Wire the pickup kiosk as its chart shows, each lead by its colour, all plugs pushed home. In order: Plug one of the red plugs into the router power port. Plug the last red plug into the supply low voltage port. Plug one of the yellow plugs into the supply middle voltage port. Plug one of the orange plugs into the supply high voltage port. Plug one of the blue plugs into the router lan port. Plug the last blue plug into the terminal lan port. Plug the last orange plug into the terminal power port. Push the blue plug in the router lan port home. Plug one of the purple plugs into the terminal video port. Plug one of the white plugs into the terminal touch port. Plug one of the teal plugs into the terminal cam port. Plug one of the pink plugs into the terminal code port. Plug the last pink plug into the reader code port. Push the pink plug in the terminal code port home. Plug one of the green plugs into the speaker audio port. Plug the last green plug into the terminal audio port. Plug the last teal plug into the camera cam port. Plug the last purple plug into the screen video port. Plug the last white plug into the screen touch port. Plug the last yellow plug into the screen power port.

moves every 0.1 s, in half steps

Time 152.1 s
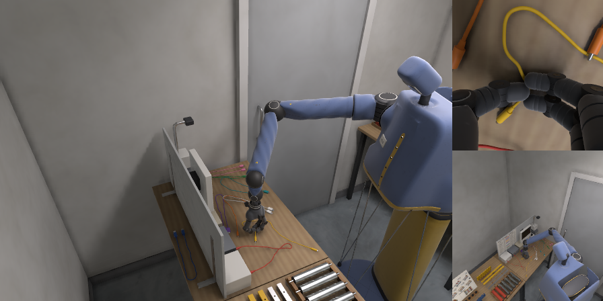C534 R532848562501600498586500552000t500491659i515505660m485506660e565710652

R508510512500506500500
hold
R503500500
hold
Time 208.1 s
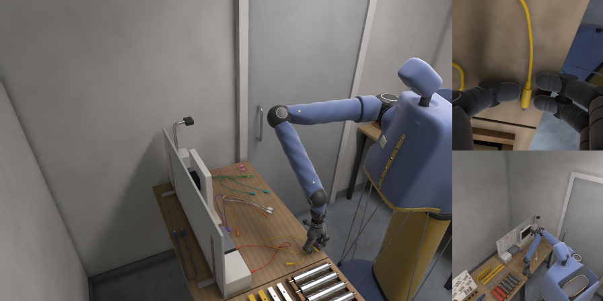C534 R607850529505600497582497557016t500480658i515519659m485519660e563694605

R503502500t500503501i500496501m500495501
Ri500496501
Rt500503501i500496501m500495500
Rt500503501i500496501m500494500
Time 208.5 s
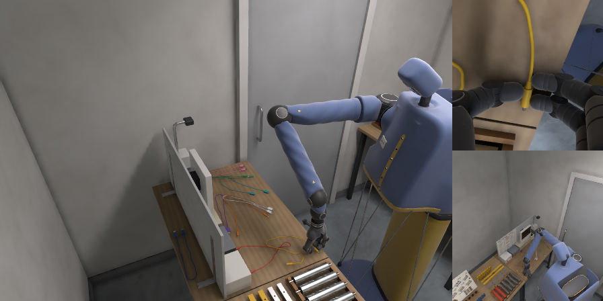C534 R607850529505600497582497557007t500484658i515514660m485514661e563694606

Rt500498500i500496500m500500499
Rt500499500i500499500m500499499
Rt500506497i500495498m500493497
Rt500513493i500491495m500488494
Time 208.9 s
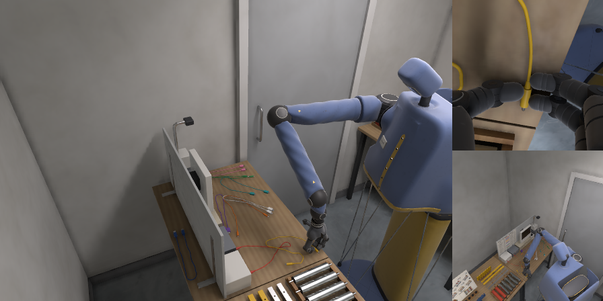C534 R607850529505600497582497557005t500484658i515512659m485512660e563694606

Rt500517490i500487493m500485492
hold
hold
hold
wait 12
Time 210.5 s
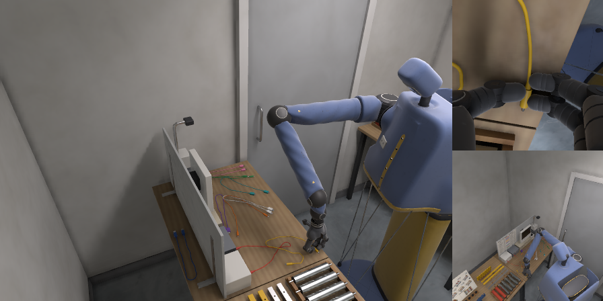C534 R607850529505600497582497557002t500486657i515511659m485511660e563695606

R501482499
R497460500501502499500
R489432500501512499500
R480414501501522499500e500438535
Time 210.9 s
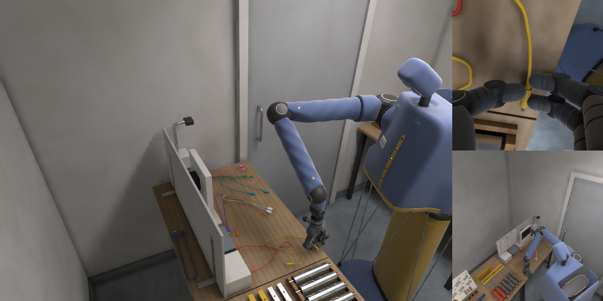C534 R606842529506600497584496553002t500486657i515511659m485511660e563689608

R466412504501530499500e501436547
R449422508501534496500e501446558
R435438511501538496500
R428452513501540496500
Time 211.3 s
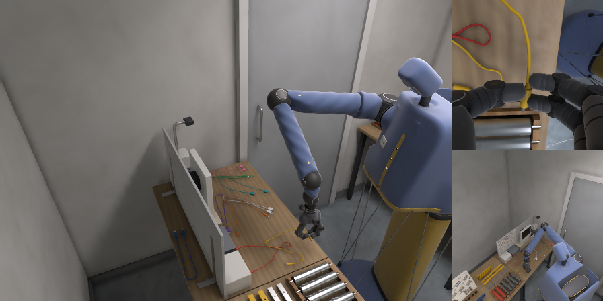C534 R596826531507600496595494531002t500486657i515511659m485511660e563677620

R424462512501542496500
R424468512500542497500
R424470512500544497500e502494554
R424474514500544497500e503496547
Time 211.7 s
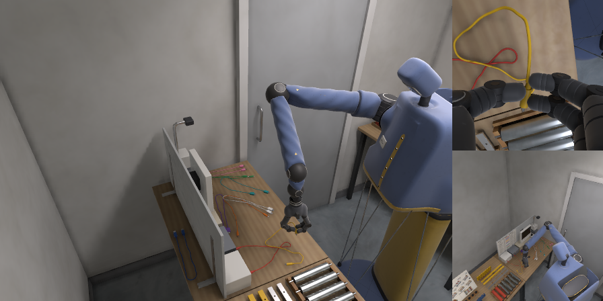C534 R581820534509599494600492504002t500486657i515511659m485511660e564675632

R424480514500544497500e502506548
R421488515497546497500e502516548
R421500512497546497500
R421508515497544497500
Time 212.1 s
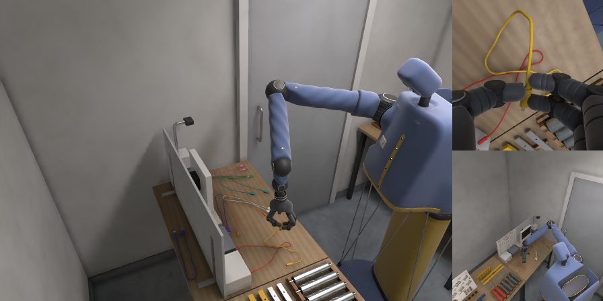C534 R561817538509599489594488467002t500486657i515511659m485510660e564677642

R424516514499544499500
R423520513497544500500e500534527
R424526512497542500500
R421526515497540500500
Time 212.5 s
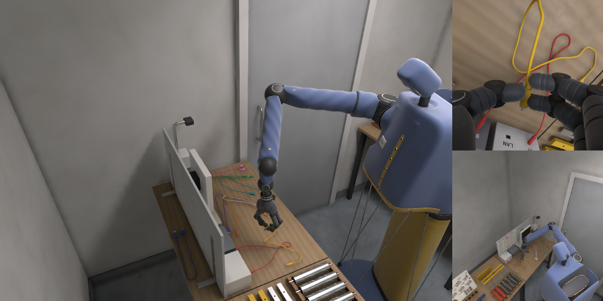C534 R546821541507599485580485442002t500486657i515511659m485510660e564684647

R420528513497540500500
R418532509497538500500e497546506
R417540502496534502500e497546492
R419546493497530503500
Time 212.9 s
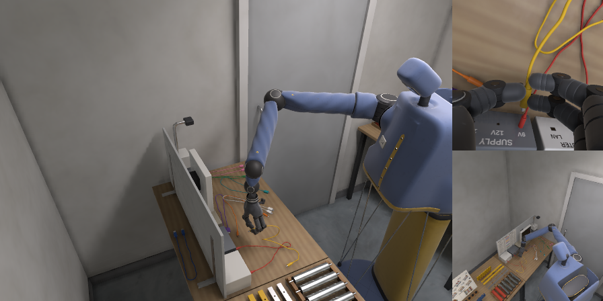C534 R526829544504598481558483420002t500486657i515511659m485510660e564693648

R424552485499520501500
R433552479499510501500
R452540481
R473524486
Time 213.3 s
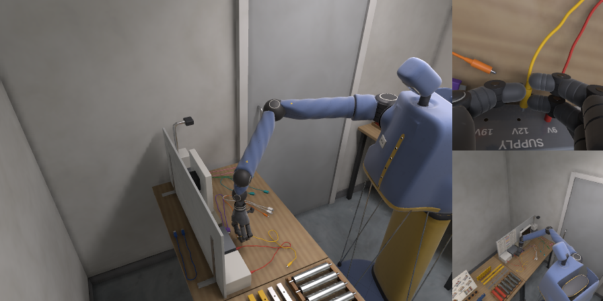C534 R512839541502598480549482415002t500486657i515511659m485510660e563703640

R490508491
hold
R501496499500500503500
hold
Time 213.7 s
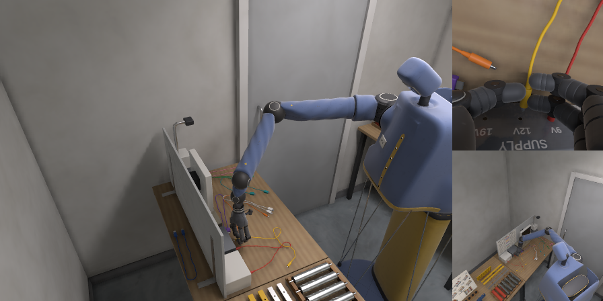C534 R510841540502598480550482415002t500486657i515511659m485510660e562704638

R501498499
hold
hold
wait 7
R500498497503500500500
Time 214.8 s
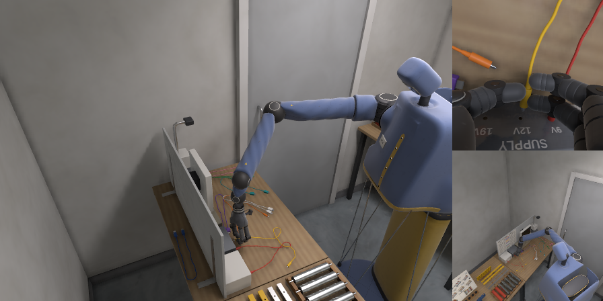C534 R510841540501598480550482415002t500486657i515511659m485510660e562704638

R494498495503498500500
R490498493506496500500
R490498496506496500500
R493496493506496500500
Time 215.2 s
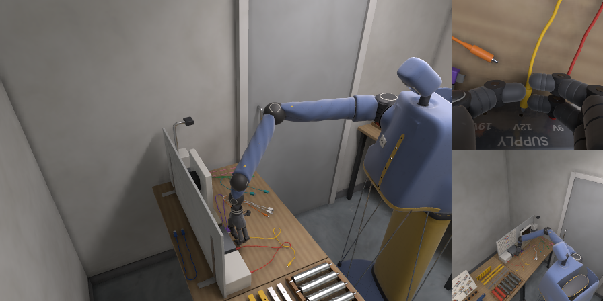C534 R507842539502599484552485416002t500486657i515511659m485510660e562704633

R490498496
R491500495
R491502495501500501500
R493500493
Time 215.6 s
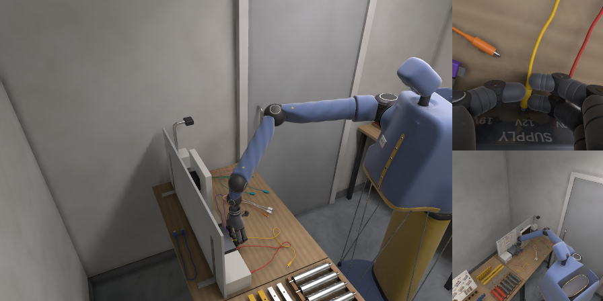C534 R505842538502599485552486416002t500486658i515510659m485511660e562704630

R493496493
R491494495
R491496495e499502483
R488496495e501498482
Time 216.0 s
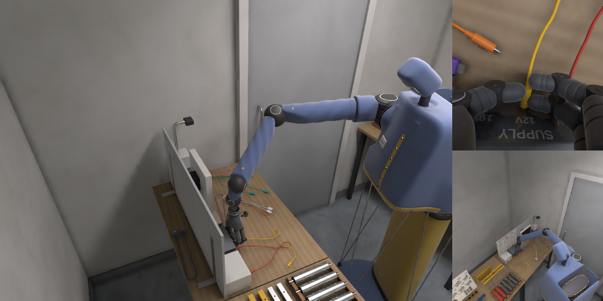C534 R504842538502599485552486416002t500486658i515510659m485511660e562704628

R487494493e498506482
R484494491e499510480
R486496492e499508480
R486494492
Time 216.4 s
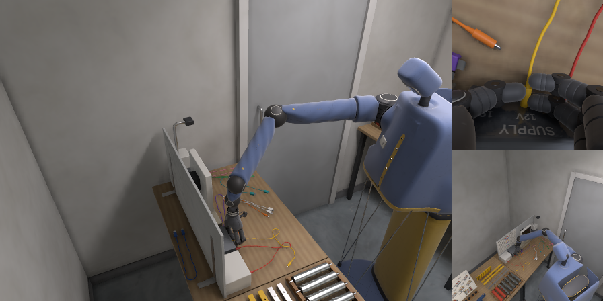C534 R503842537502599485552486416002t500486658i515510659m485511660e562704626

R484496491
R501498499
R501496499
hold
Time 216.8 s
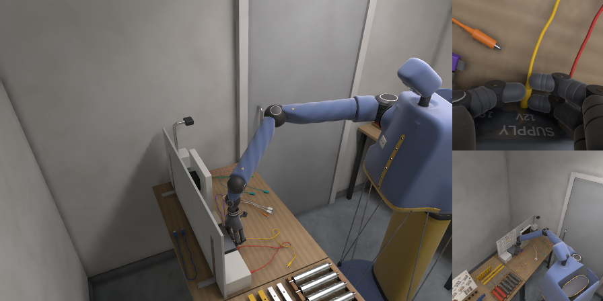C534 R503842537502599485552486416002t500486658i515510659m485511660e562704627

hold
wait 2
Rt500516490i500487493m500485491
R500496497t500514492i500490495m500488493
R501494499t500505497i500498498m500497497
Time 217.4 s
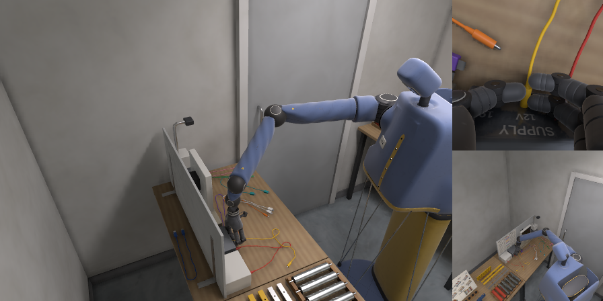C534 R503842537502599485552486416002t500486658i515510659m485511660e562704627

Rt500495500i500507500m500506499
R501496499t500493501i500509501m500508500
Rt500492501i500509501m500509500
Rt500496501i500505501m500505501
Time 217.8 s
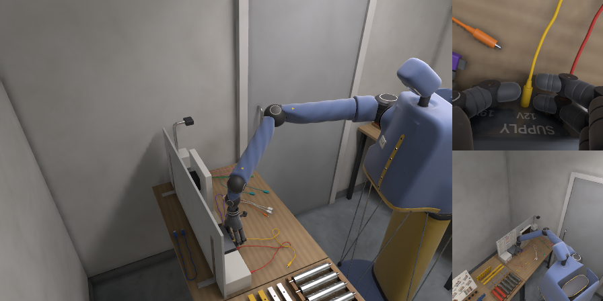C534 R503842537502599485552486416018t500479659i515519660m485519660e562704627

Ri500501500
hold
Rm500499500
hold
R504494498t500503500i500497501m500497500
R511480502t500504498i500498499m500498499
R523464513t500502500i500498500m500498500
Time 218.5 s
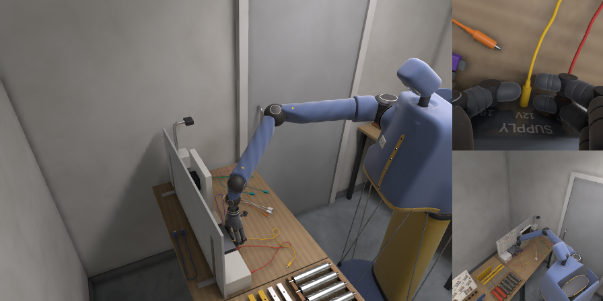C534 R504840537502599485552486416015t500481658i515518660m485518660e562702629

R550460535500494500500t500502499i500498499m500497499
R576466553503484500500t500499500i500500501m500500501
R570474559504468501500t500502499i500498499m500498499e506458552
R550484555507452501500t500500501i500500501m500501500e504456522
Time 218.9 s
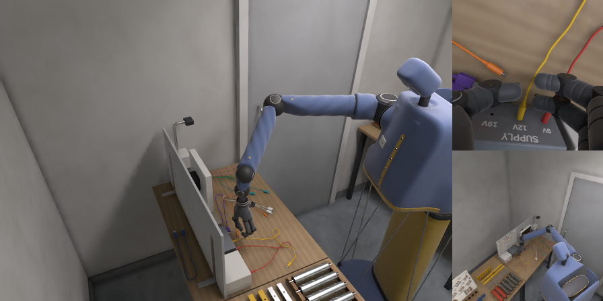C534 R516833547502599487563488423013t500482658i515517660m485517660e563694642

R526490551507442501500e503456503
R515498552509438502500e503466500
R498490552507438504500e503476508
R491496554507438504500e502496513
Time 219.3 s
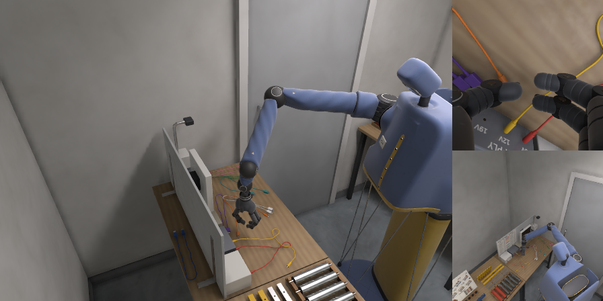C534 R519832559503600493590494457013t500482659i515517661m485517660e564685645

R484500556506440505500e502508521
R475498556505442507500e502512524
R469500561505452507500
R464498560503466506500e504510525
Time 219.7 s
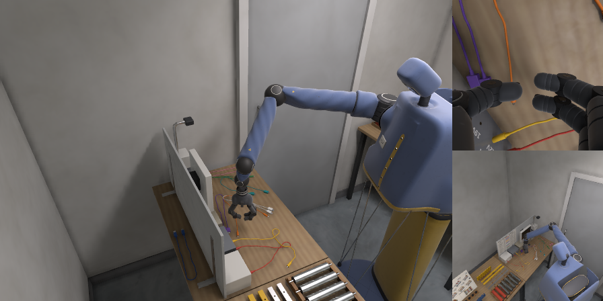C534 R515832570501600497600498494013t500482659i515517661m485517660e565685651

R466498545501482501500e504522528
R473498529e500526511
R484498512e499516499
hold
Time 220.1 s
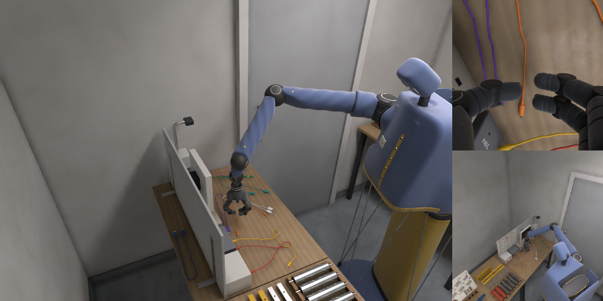C534 R508832579501600497600499505013t500482659i515517661m485517660e565688655

hold
hold
hold
hold
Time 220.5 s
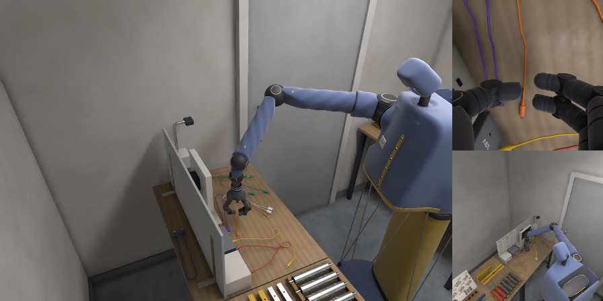C534 R508833579501600498600499505013t500482659i515517661m485517660e565688655

R501508499
R500520497
R499540499501500501500
R499554499
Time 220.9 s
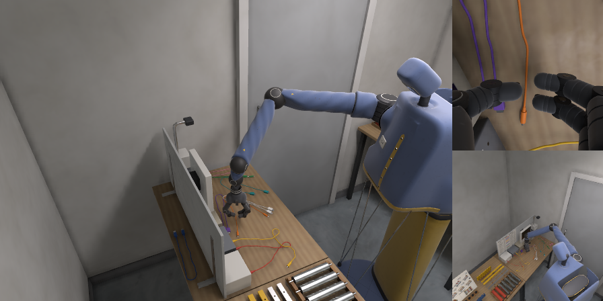C534 R507839579501600498600500505013t500482659i515517661m485517660e565691654

R499558499
R499550499
R501538499
R503522500
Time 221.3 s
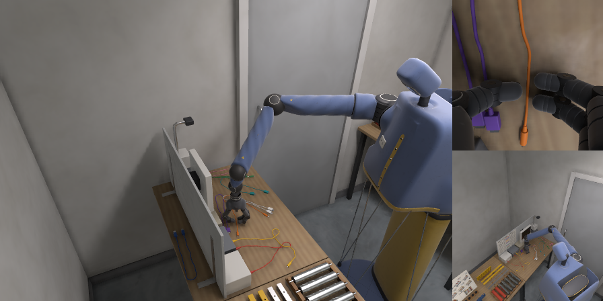C534 R507850579501600498600500505013t500482659i515517661m485517660e564700651

R503508500
hold
hold
Rt500504500i500496500m500496501
Rt500505500i500495500
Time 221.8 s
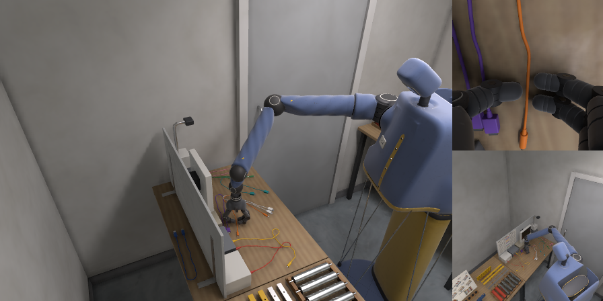C534 R507850579500600498600500505011t500483659i515516660m485517660e564701651

R501500499t500505500i500495500m500495500
Rt500504500i500495500m500494500
Rt500503500i500495500m500495500
Rt500503500i500495500m500495500
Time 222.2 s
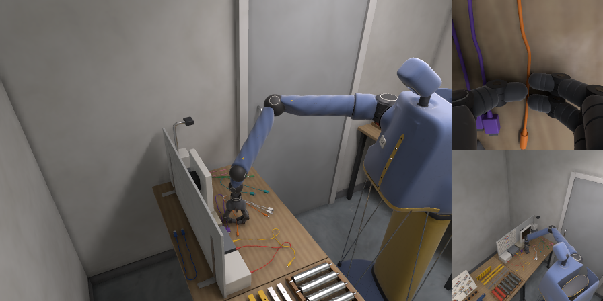C534 R507850579500600498600500505000t500488659i515510660m485510660e564701651

Rt500499500i500500501m500499500
Rt500502498i500498499m500497498
Rt500505497i500496498m500495498
Rt500507496i500495497m500494497
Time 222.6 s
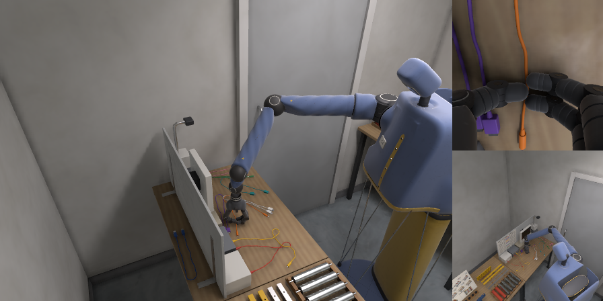C534 R507850579500600498600500505000t500490658i515507659m485507659e564701651

hold
Rt500506497i500495498
hold
hold
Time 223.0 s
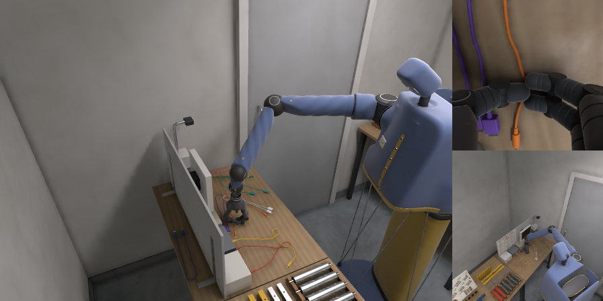C534 R507850579500600498600500505000t500491658i515506659m485506659e564701651

Rm500495498
hold
hold
R508492500t500506497
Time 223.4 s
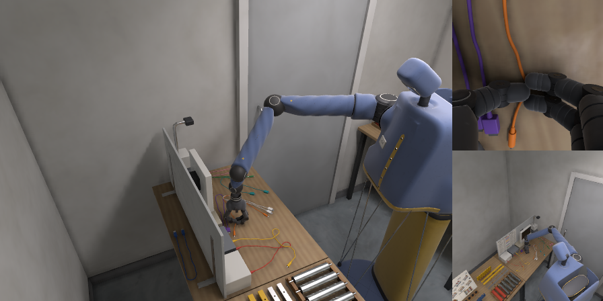C534 R507850579500600498600500505000t500491658i515506659m485506659e564701651

R517484505500496500500i500495498
R536480514500492500500
R555484520500486500500m500495497e506478535
R568490524500484500500t500506496
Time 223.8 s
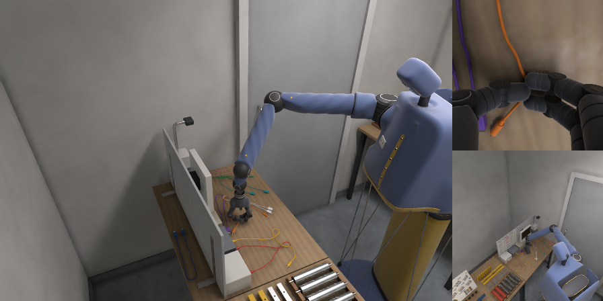C534 R514848582500600498599500511000t500492658i515506660m485506660e565697657

R568494524500482500500
R565500521500482500500e512510549
R560504520501486499500e512526549
R543508515501490499500
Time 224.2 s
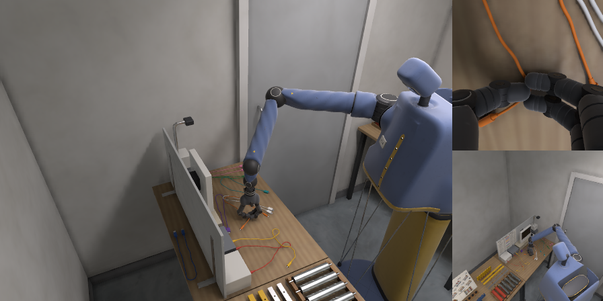C534 R527848587499600498597501523000t500492658i515506660m485506660e568696667

R524510506
R510504501500498500500
R506502500m500495497
hold
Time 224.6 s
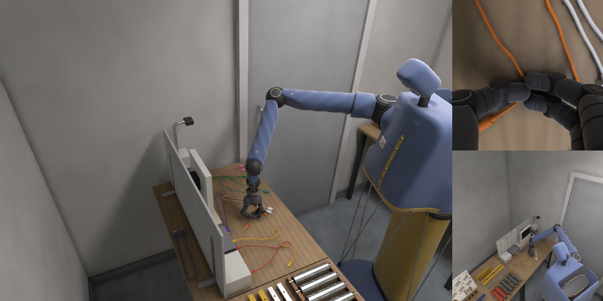C534 R530849588500600498597501525000t500492658i515506659m485506660e569698669

hold
hold
Rt500502497i500499498m500500498
Rt500490500i500511500m500511500
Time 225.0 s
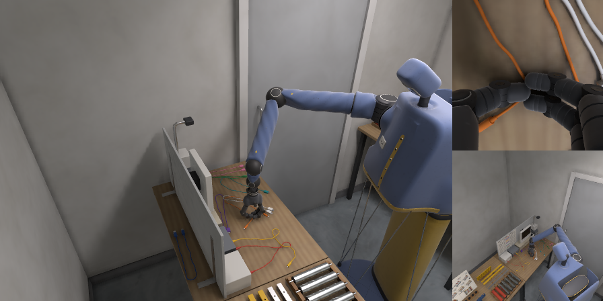C534 R530850589500600498597501525000t500492658i515506659m485506659e569698669

Rt500481502i500519501m500519501
Rt500480503i500520501m500520501
Rt500488502
Rt500495500m500506500
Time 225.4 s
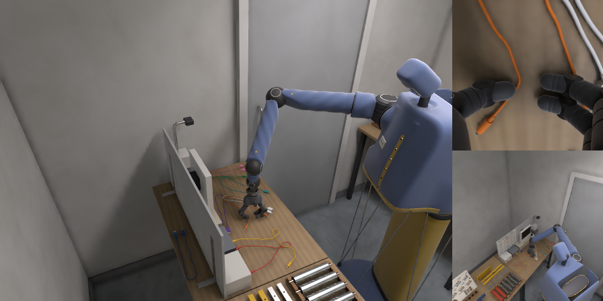C534 R530850589500600498597501525031t500472660i515526660m485526660e569698669

hold
Rt500500499
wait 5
R501496499
R501482499
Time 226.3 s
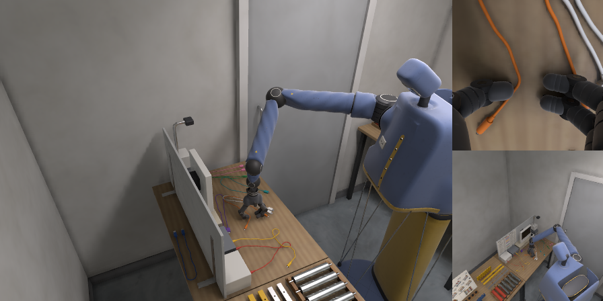C534 R530849589500600498597501525034t500471659i515528660m485527660e569698669

R501464496
R497448486500512500500
R492442473499528499500
R486452465499542499500
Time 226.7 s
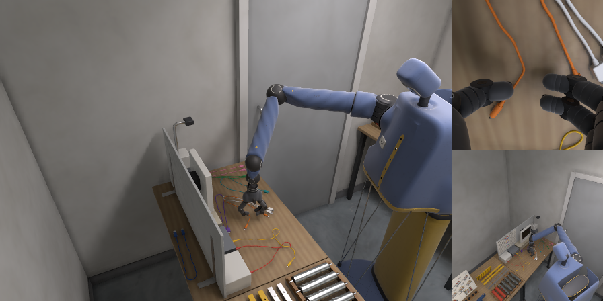C534 R529840586500600498599501516034t500471659i515528660m485527660e569694670

R484466464497550500500
R486478462499552501500e494512483
R486482462499554501500e493514478
R486482460499550501500e492514476
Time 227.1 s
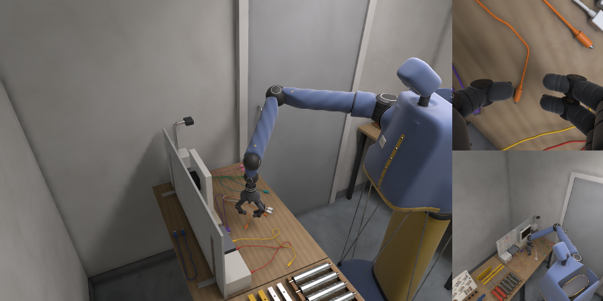C534 R525835578498600496597501477034t500471659i515528660m485527660e568695667

R486486462499546501500
R484484467499534501500
R492490476499520501500
R497492486499510501500
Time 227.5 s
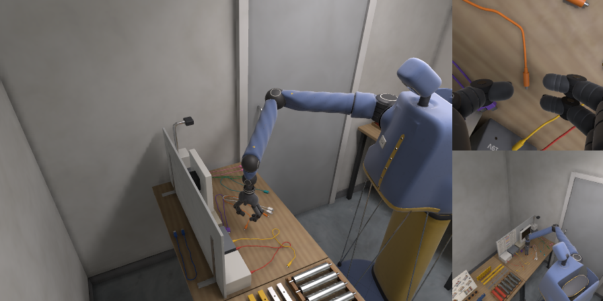C534 R522832572497600496588501453034t500471659i515528660m485527660e567697663

hold
hold
R501510499500496500500t500503500i500498500m500498500
R500524500500490497500t500505500i500495500m500495500
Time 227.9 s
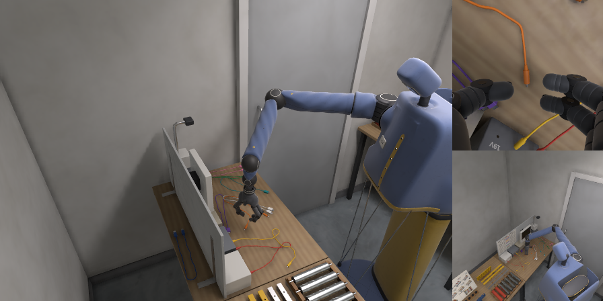C534 R522833571497600496588501452033t500472659i515527660m485527660e567698663

R499542499500482497500t500505500
R497552497498474496500i500496500m500495500
R500556497497474497500t500502500i500497500
R500552497497480497500t500499499i500499500m500499500e496528480
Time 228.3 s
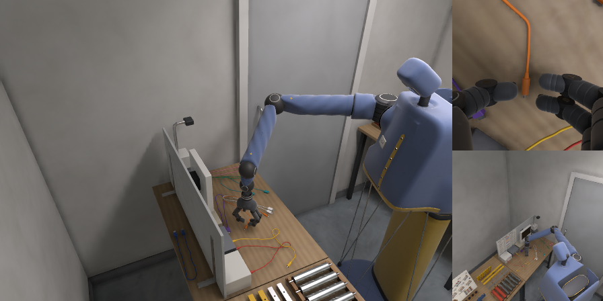C534 R521844571501600494594497467023t500477659i515522660m485521660e566704660

R500538500500488500500t500502498i500497499m500498499e498522485
R501522499t500500499i500499500m500499500e500520492
R504510498t500503499i500498499m500497499e501514499
R501500499t500500501i500500501m500500501e500506497
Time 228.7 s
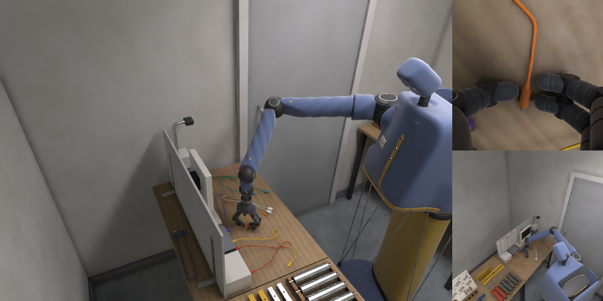C534 R521850571501600494596497472020t500478657i515520659m485520659e566707658

Rt500502500i500498500m500498500e500506497
Rt500504499i500497499m500497499
Rt500505498i500496499m500496498
R501500499t500509496i500492497m500492497
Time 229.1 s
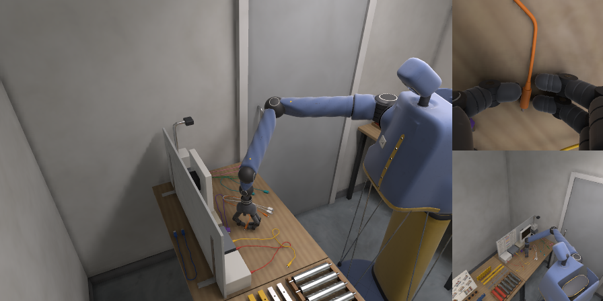C534 R521850571501600494596497472013t500481656i515518658m485517659e566707658

R501500499t500513493i500488495m500488495
Rt500512494i500489495m500489495
Rt500512494i500490496m500490496
Rm500490496
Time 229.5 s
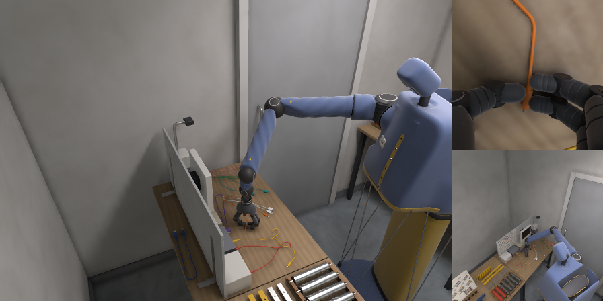C534 R521851571501600494596497472003t500486655i515511657m485513657e566707658

Rt500513494i500490497m500489496
Rt500513493i500490496m500488495
Rt500514493i500489495
Rt500514492m500487494
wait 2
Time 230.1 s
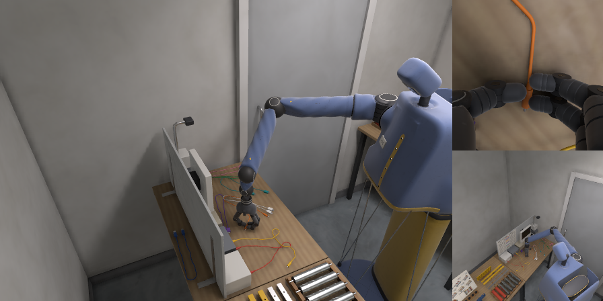C534 R521850571501600494596497472002t500487657i515511658m485512659e566707658

hold
hold
R503484497
R503462497499504499500
R501440493499520499500t500515491i500488494m500486493
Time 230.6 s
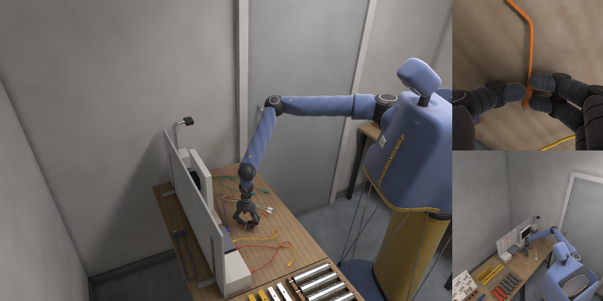C534 R521845571501600493595497470002t500487657i515511658m485512659e566705659

R501432490498536496500
R499436480497548494500e502484507
R496446469496554496500
R493460458496556496500
